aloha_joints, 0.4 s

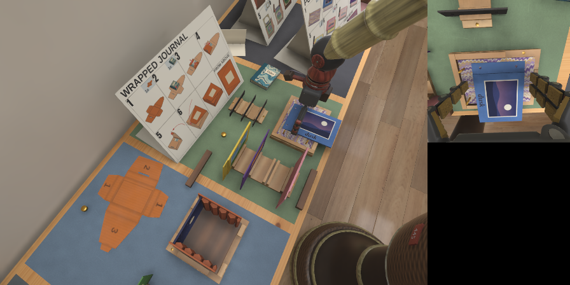R joints 17 45 23 85 -3 30 158, 601 -179 37, -6 -1 -100, 14 -99 0, 132. Torso joints 335. Base. Camera 551 351 747, 29 -34 -89, -79 -61 -3
[0.292, 0.793, 0.395, 1.485, -0.056, 0.516, 2.763, 1.00, 0.335, 0.000, 0.000, 0.000]

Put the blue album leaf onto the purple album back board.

[0.293, 0.810, 0.399, 1.473, -0.057, 0.506, 2.763, 0.83, 0.335, 0.000, 0.000, 0.000]
